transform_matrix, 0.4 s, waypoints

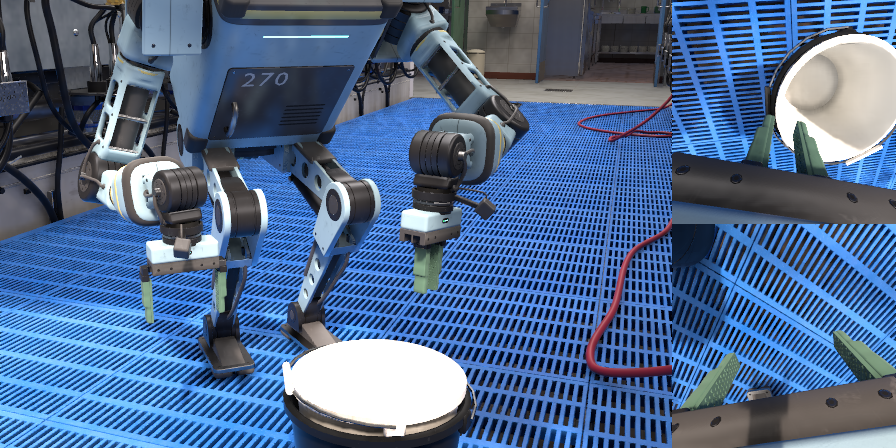R 384 -283 286, 0 0 -100, 0 -100 0, 110. L 600 57 353, 4 -8 -100, 46 -88 9, 24. Camera 1604 -559 761, -88 40 -26, 41 91 0
right matrix: 1.000 0.001 0.004 0.384 0.001 -1.000 -0.002 -0.283 0.004 0.002 -1.000 0.286; gripper: 0.110
left matrix: 0.885 0.463 0.042 0.600 0.465 -0.881 -0.084 0.057 -0.002 0.094 -0.996 0.353; gripper: 0.024

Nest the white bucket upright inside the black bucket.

done
